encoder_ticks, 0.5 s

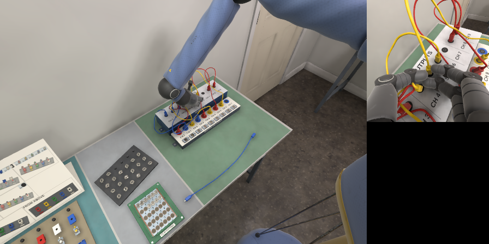R joints 93 48 -139 95 -78 -31 -22, 648 -677 98, -1 -69 -72, -97 17 -15, 0, tips 0 -12 160, 15 15 163, -15 -1 157. Torso joints 889. Base. Camera 494 119 921, 15 -60 -79, -98 -20 -4
3101,2599,464,3126,1164,1700,1800,0,0,-12,160,15,15,163,-15,-1,157,889,0,0,2048

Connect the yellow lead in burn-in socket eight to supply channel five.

3094,2642,504,3128,1197,1709,1738,0,0,10,143,15,-10,148,-15,-10,150,888,0,0,2048
